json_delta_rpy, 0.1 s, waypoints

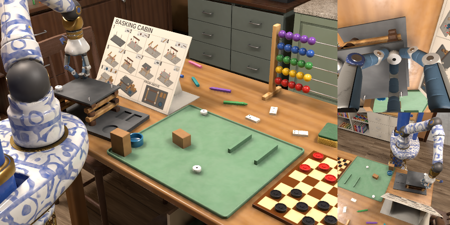R 539 183 132, 1 -2 -100, 64 -76 2, 20, tips 0 -18 146, 17 9 146, -15 9 147. Base. Camera -786 -801 840, 79 37 -48, 41 -91 -4

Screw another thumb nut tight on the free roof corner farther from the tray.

{"arm": {"position": {"x": 0.0, "y": -0.1, "z": -0.3}, "rotation": {"roll": 0.1, "pitch": 0.0, "yaw": -47.5}, "grip": 0.04, "thumb": {"thumb_x": 0.0, "thumb_y": 8.2, "thumb_z": -3.7}, "index": {"index_x": -10.4, "index_y": -5.9, "index_z": -4.9}, "middle": {"middle_x": 9.9, "middle_y": -6.6, "middle_z": -5.1}}, "base": {"forward": 0.1, "left": 0.1, "turn_left": 0.0}}
